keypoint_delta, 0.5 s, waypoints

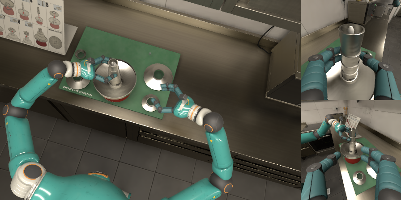R 107 915 341, -76 34 55, 59 0 81, 49, tips 0 -34 146, 12 33 146, -12 33 146. L -87 1010 487, 90 39 21, 23 1 -97, 39, tips 0 27 145, 12 -28 147, -12 -29 146. Base. Camera 2090, 7 94 33, 100 -8 0

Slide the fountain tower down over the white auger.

R500500500497500496503500504t500500500i500500500m500500500 L500501500504500484496500516t500510500i500490500m500490500
